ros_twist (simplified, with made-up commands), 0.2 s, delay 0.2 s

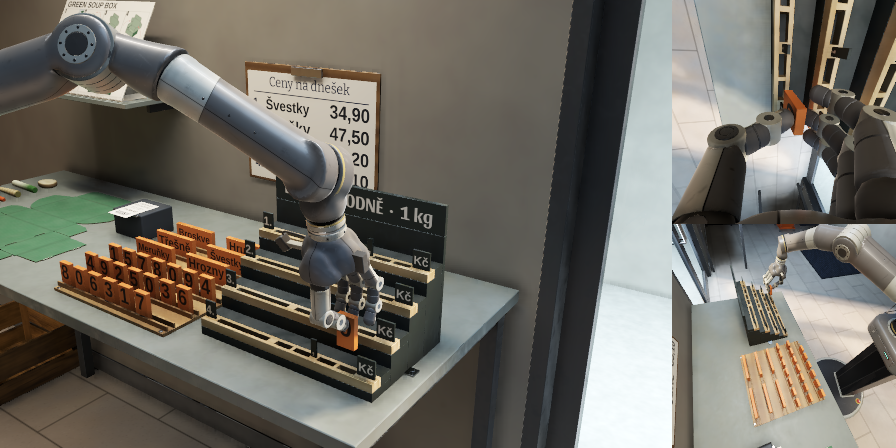R 593 -531 986, 21 5 -98, 95 23 22, 8, tips 0 0 170, 30 37 178, 0 30 179, -30 37 178. Camera -56 -1275 1517, 61 71 -34, 76 -65 0

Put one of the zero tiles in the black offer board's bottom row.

twist: {linear: {x: 0.001, y: 0.000, z: -0.095}, angular: {x: 0.00, y: 0.00, z: 0.00}}
gripper: {position: 0.000}
thumb: {thumb_x: 0.000, thumb_y: 0.000, thumb_z: 0.000}
index: {index_x: 0.000, index_y: 0.000, index_z: 0.000}
middle: {middle_x: 0.000, middle_y: 0.000, middle_z: 0.000}
ring: {ring_x: 0.000, ring_y: 0.000, ring_z: 0.000}
